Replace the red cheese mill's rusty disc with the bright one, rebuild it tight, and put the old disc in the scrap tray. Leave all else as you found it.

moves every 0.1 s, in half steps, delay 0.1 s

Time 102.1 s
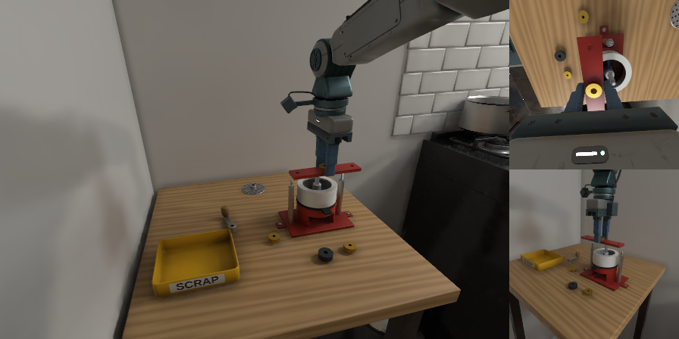C523 R538563379500600501477499597034e560478298

R521562404
R521568407
R519572410
R519574412
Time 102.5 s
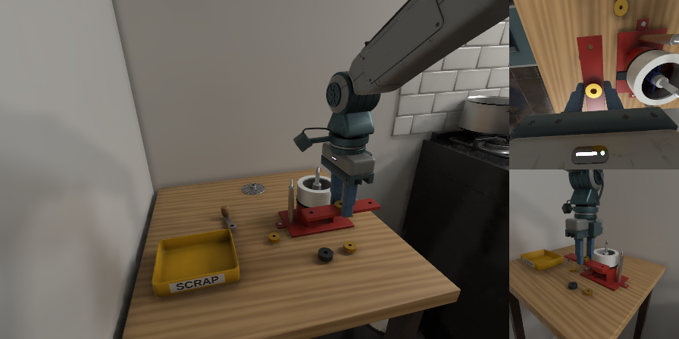C523 R543577360501600500477500597034e562472288

R519576418
R514576433
R511572451
R505556473
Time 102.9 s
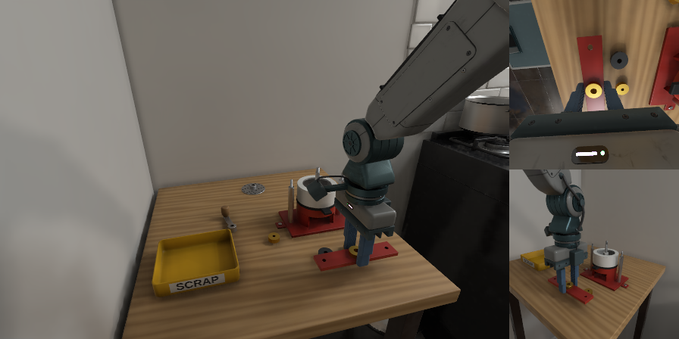C523 R546593346501600500477500597034e563471287

R504538490
R499522499
R499514501
R500508500
